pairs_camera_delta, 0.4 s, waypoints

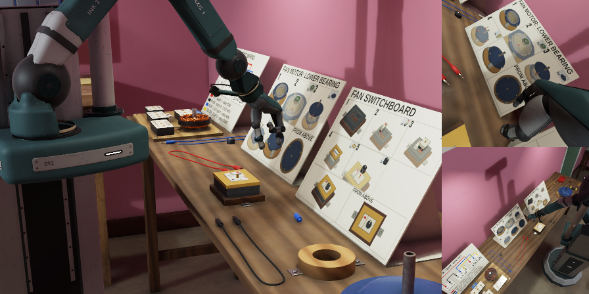R 126 -13 1584, 11 98 14, 76 -18 62, 27, tips 15 18 124, 15 76 125, 6 44 74. Base. Camera 509, -3 -97 -25

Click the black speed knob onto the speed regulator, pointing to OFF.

position x=-1 y=+0 z=+0 rotation rx=+0.2 ry=+0.1 rz=-0.2 grip=+1 thumb thumb_x=+0 thumb_y=+0 thumb_z=+0 index index_x=+0 index_y=+0 index_z=+0 middle middle_x=+0 middle_y=+0 middle_z=+0 | base forward=-87 left=-2 turn_left=+2.6
